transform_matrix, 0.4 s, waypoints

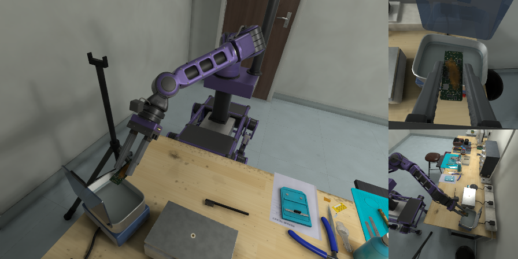R 828 -51 158, 74 -8 -67, -13 -99 -1, 29. Camera 1103 224 572, -75 -26 -61, -39 92 8
matrix: 0.661 -0.125 0.739 0.828 -0.094 -0.992 -0.084 -0.051 0.744 -0.014 -0.668 0.158; gripper: 0.029

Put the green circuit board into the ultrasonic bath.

matrix: 0.659 -0.220 0.719 0.880 -0.157 -0.975 -0.155 -0.050 0.736 -0.011 -0.677 0.139; gripper: 0.022
